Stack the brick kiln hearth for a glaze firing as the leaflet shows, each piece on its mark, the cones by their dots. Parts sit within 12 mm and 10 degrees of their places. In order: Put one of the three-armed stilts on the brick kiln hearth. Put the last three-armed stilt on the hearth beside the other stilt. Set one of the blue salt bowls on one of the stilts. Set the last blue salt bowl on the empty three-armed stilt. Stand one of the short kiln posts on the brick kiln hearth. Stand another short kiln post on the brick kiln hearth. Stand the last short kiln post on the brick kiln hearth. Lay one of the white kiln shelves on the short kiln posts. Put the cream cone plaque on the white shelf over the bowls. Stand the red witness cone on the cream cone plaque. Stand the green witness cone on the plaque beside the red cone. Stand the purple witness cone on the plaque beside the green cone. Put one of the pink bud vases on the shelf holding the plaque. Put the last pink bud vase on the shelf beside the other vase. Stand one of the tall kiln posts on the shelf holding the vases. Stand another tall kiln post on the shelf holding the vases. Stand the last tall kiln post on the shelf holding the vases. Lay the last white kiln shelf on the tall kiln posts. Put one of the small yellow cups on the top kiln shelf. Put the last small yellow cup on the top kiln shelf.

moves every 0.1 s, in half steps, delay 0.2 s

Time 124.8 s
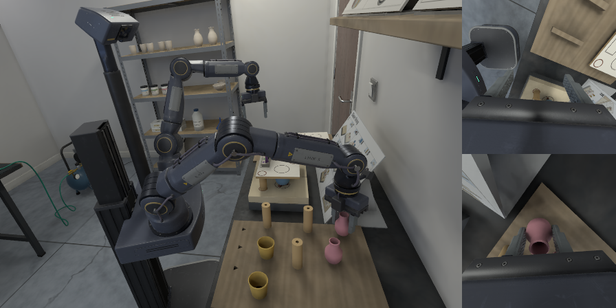C527 R565649401500600499555499417045e489567400 L513610547501599490599500511090e435541545

R478390557
R470416582
R464444603
R459470617
R458490619
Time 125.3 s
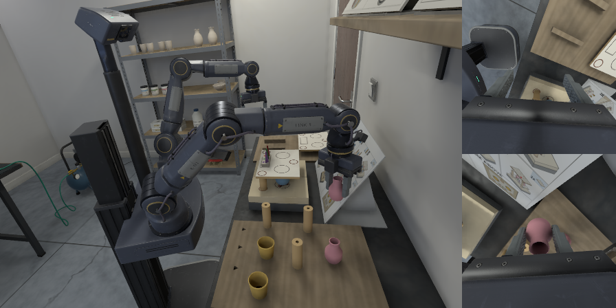C527 R560623415500600499555499417045e481557408 L513610547501599490599500511090e435541545

R458500622
R457502620
R457502623
R457502623
R457500623
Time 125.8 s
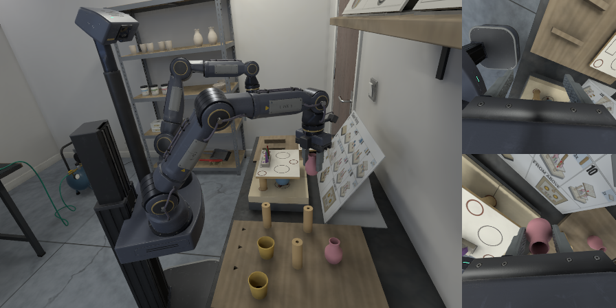C527 R550621447500600499555499417045e477552419 L513610548501599490599500511090e435541545

R458500619
R458500619
R460502610
R469502584
R478500557
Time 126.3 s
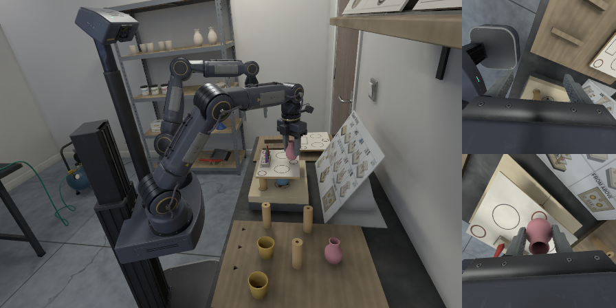C527 R540622476500600499555499417045e477553431 L513610548501599490599500511090e435541545

R488498529
hold
hold
hold
hold
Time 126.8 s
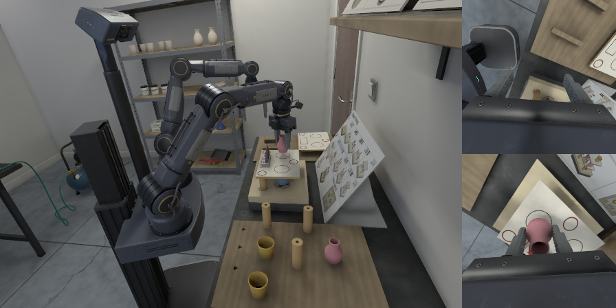C527 R536622489500600499555499417045e477554438 L513610548501599489599500511090e435541545

R497512497
R497524497
R497524497
R497514497501500498515
R497506497
